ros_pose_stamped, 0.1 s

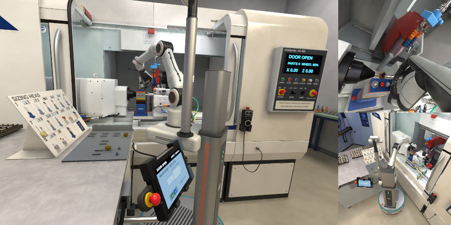R 644 -381 1160, -2 -5 -100, 18 -98 5, 6, tips 24 45 154, 26 83 157, 9 63 92, -14 60 82, -31 58 74. Base. Camera -393 911 1273, 49 -85 -20, -86 -51 4
pose: {position: {x: 0.6444, y: -0.3808, z: 1.1604}, orientation: {x: 0.995, y: 0.092, z: -0.014, w: 0.026}}
gripper: {position: 0.0063}
thumb: {thumb_x: 0.0242, thumb_y: 0.0455, thumb_z: 0.1545}
index: {index_x: 0.0259, index_y: 0.0827, index_z: 0.1568}
middle: {middle_x: 0.0094, middle_y: 0.0634, middle_z: 0.0917}
ring: {ring_x: -0.0141, ring_y: 0.0601, ring_z: 0.0816}
little: {little_x: -0.0307, little_y: 0.0585, little_z: 0.0739}
base: {forward: 0.0000, left: 0.0000, turn_left: 0.000}

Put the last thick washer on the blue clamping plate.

pose: {position: {x: 0.6446, y: -0.3810, z: 1.1570}, orientation: {x: 0.995, y: 0.092, z: -0.014, w: 0.026}}
gripper: {position: 0.0000}
thumb: {thumb_x: 0.0248, thumb_y: 0.0491, thumb_z: 0.1533}
index: {index_x: 0.0266, index_y: 0.0786, index_z: 0.1551}
middle: {middle_x: 0.0094, middle_y: 0.0630, middle_z: 0.0919}
ring: {ring_x: -0.0144, ring_y: 0.0596, ring_z: 0.0817}
little: {little_x: -0.0302, little_y: 0.0584, little_z: 0.0738}
